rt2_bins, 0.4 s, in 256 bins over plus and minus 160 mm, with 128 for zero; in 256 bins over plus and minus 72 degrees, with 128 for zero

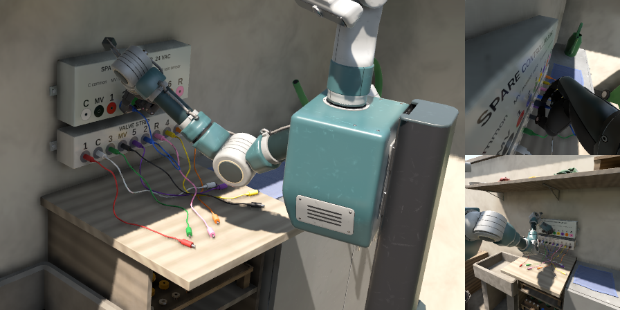R 668 -320 212, 46 -15 -87, -29 -96 1, 2, tips 18 34 106, 18 57 108, 7 45 62, -10 44 55, -22 42 50. Base. Camera -255 1251 864, 35 -86 -38, -91 -41 9

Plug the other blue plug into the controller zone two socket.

0 132 125 125 128 128 129 255 128 128 128 128 128 128 128 128 128 128 128 128 128 128 128 128 128 128
